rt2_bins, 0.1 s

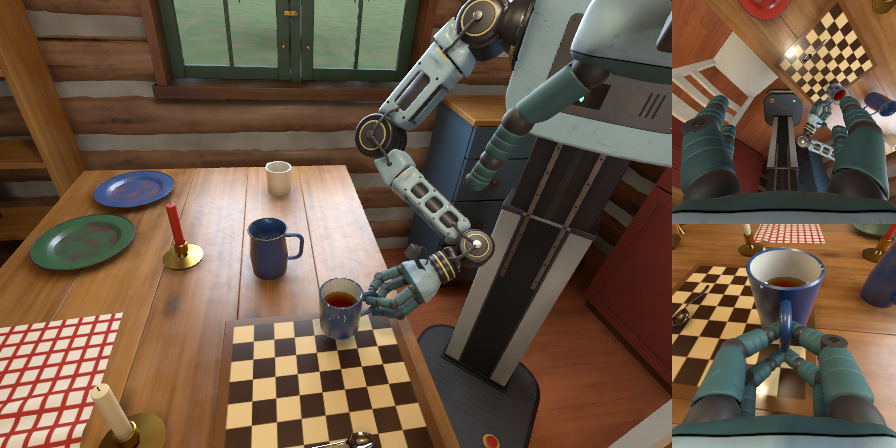R 395 -220 845, 68 -54 -48, -62 -78 0, 0, tips 19 -2 128, 19 4 130, -19 5 130, -19 -4 130. L 570 -6 1260, 0 0 -100, 0 -100 0, 112, tips 19 66 131, 19 -66 131, -19 -66 131, -19 66 131. Camera 846 -27 1376, -68 -45 -58, -58 81 6

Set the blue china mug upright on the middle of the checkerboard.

0 144 133 127 129 128 132 255 128 128 128 128 128 128 128 128 128 128 128 128 128 128 128 128 128 128 0 128 128 128 128 128 128 128 128 128 128 128 128
